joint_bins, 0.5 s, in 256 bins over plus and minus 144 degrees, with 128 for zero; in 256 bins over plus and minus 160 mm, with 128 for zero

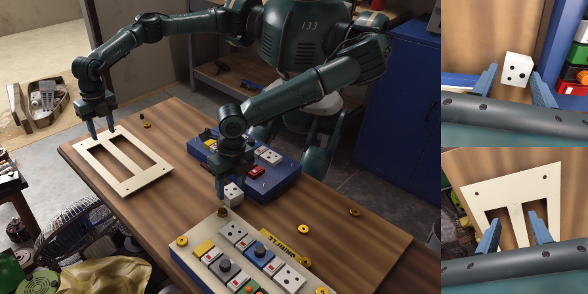R joints 89 43 -94 57 -88 86 -64, 588 -369 74, 1 0 -100, -98 19 -1, 47. L joints 106 11 -126 71 -63 66 120, 548 81 54, 1 1 -100, -95 32 0, 56. Torso joints 351. Base. Camera 1070 424 672, -64 -46 -61, -58 81 0

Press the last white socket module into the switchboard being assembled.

128 128 128 128 128 128 128 109 128 128 128 128 128 128 128 36 128 128 128 128
